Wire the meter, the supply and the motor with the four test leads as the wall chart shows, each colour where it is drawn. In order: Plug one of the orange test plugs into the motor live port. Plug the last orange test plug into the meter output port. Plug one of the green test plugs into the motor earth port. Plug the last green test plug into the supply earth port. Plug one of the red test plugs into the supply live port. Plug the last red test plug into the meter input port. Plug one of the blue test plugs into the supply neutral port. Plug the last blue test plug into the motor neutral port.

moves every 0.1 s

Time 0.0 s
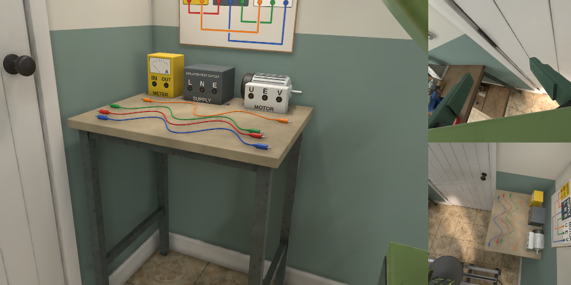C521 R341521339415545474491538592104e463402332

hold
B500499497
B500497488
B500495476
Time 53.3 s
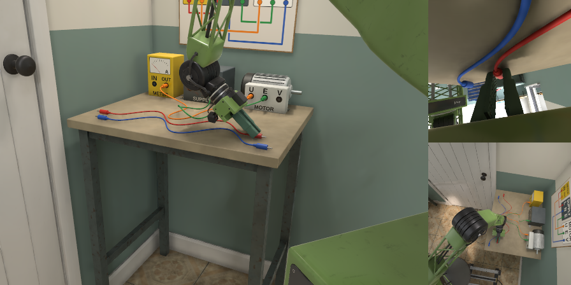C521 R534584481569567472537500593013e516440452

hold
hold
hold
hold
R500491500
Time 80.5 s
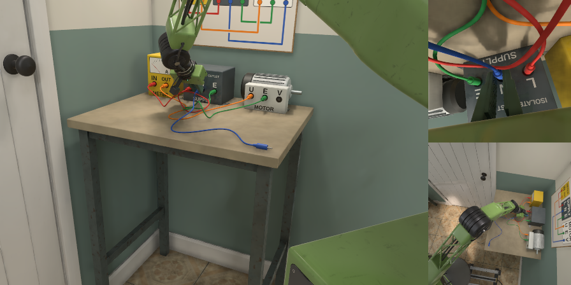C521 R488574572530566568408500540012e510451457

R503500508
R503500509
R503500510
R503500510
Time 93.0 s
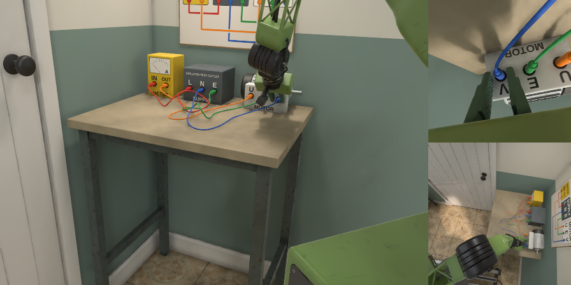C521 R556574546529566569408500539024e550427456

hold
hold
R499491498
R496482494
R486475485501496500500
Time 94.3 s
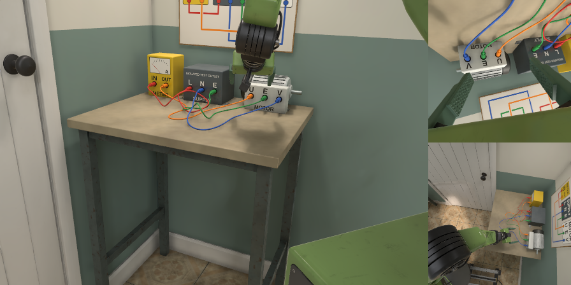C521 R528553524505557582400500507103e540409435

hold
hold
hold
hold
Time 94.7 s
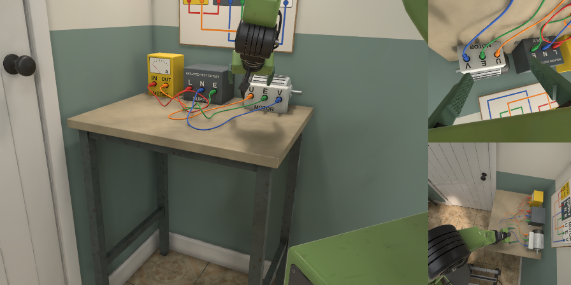C521 R528553524505558582400500506103e540409434

hold
hold
hold
hold
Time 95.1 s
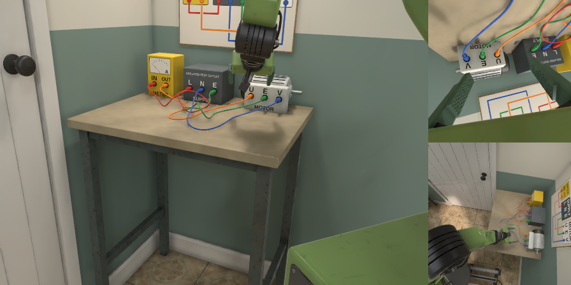C521 R528553524505558582400500506103e540409434

done
